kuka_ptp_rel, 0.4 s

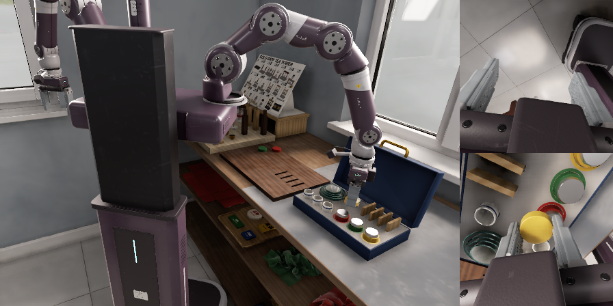R joints 88 48 43 67 1 23 12, 79 -599 107, 1 1 -100, -98 20 -1, 41. L joints 66 32 15 111 0 23 -67, 203 516 258, 0 0 -100, 0 -100 0, 94. Torso joints 837. Base. Camera -825 -400 645, 89 19 -42, 22 -97 3

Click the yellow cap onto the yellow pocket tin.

R: PTP_REL {A1 9.34, A2 8.85, A3 -6.98, A4 -9.47, A5 -0.11, A6 7.61, A7 -9.23}
R: GRIP(1.1)
